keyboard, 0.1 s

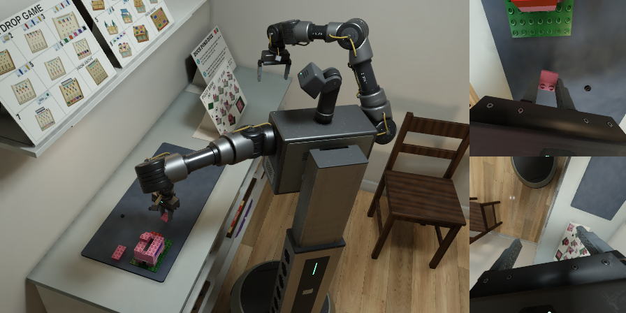R 225 968 1647, 0 100 0, -97 0 -22, 110. L -198 1403 1216, 0 100 0, -83 0 56, 31. Base. Camera 2266, 4 66 75, 100 -6 0

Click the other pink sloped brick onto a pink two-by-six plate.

L> a1 r2 s4 e3 x30
